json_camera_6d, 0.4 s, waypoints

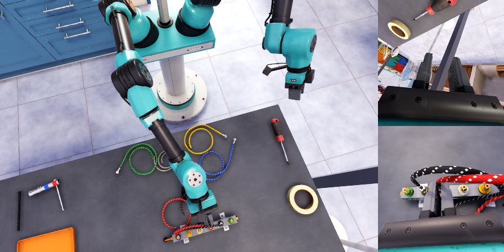R 70 342 768, 33 92 20, -93 35 -10, 6. L 388 -119 782, 27 71 65, 56 -67 49, 30. Camera 1769, -2 -32 -95
{"right": {"position": [0.070, 0.342, 0.768], "rotation": [0.162, 0.154, -0.975, -0.930, 0.353, -0.099], "gripper": 0.006}, "left": {"position": [0.388, -0.119, 0.782], "rotation": [-0.786, -0.233, 0.573, 0.558, -0.666, 0.495], "gripper": 0.030}}

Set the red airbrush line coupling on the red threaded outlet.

{"right": {"position": [0.073, 0.351, 0.773], "rotation": [0.166, 0.147, -0.975, -0.927, 0.359, -0.104], "gripper": 0.000}, "left": {"position": [0.388, -0.119, 0.782], "rotation": [-0.786, -0.233, 0.573, 0.559, -0.666, 0.495], "gripper": 0.030}}
